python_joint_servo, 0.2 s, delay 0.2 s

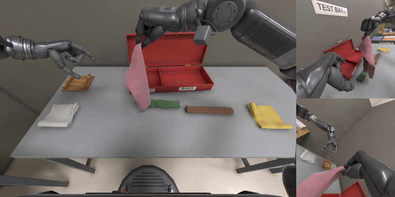R joints 98 41 -70 110 97 -39 -1, 444 28 1238, 29 50 -82, 21 80 56, 0, tips 11 39 126, 17 51 125, 7 45 63, -10 43 56, -22 42 51. L joints 99 78 -84 106 136 -50 -12, 436 236 1158, -5 -60 -80, -77 53 -35, 49, tips 15 -3 124, 15 -90 125, 6 -43 74, -10 -40 66, -21 -39 60. Torso joints 311. Base. Head 0 49. Camera 83 1 1398, 64 0 -77, 0 -100 0
right.servo_j([1.714, 0.707, -1.221, 1.914, 1.691, -0.687, -0.019])
right.gripper.move(0.000)
right.move_thumb(0.011, 0.039, 0.126)
right.move_index(0.017, 0.051, 0.125)
right.move_middle(0.007, 0.045, 0.063)
right.move_ring(-0.010, 0.043, 0.056)
right.move_little(-0.022, 0.042, 0.051)
left.servo_j([1.727, 1.360, -1.466, 1.846, 2.378, -0.869, -0.216])
left.gripper.move(0.049)
left.move_thumb(0.015, -0.003, 0.124)
left.move_index(0.015, -0.090, 0.125)
left.move_middle(0.006, -0.043, 0.074)
left.move_ring(-0.010, -0.040, 0.066)
left.move_little(-0.021, -0.039, 0.060)
torso.move(0.311)
base.move(0.000, 0.000, 0.000)
head.move(0.000, 0.849)

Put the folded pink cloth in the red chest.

right.servo_j([1.554, 0.626, -1.048, 1.749, 2.070, -0.843, -0.527])
right.move_thumb(0.018, 0.066, 0.115)
right.move_index(0.022, 0.028, 0.114)
right.move_little(-0.021, 0.041, 0.052)
left.servo_j([1.705, 1.316, -1.426, 1.774, 2.455, -0.957, -0.389])
left.gripper.move(0.036)
left.move_thumb(0.015, -0.011, 0.124)
left.move_index(0.015, -0.083, 0.125)
left.move_middle(0.006, -0.043, 0.073)
left.move_ring(-0.010, -0.041, 0.066)
left.move_little(-0.021, -0.039, 0.059)
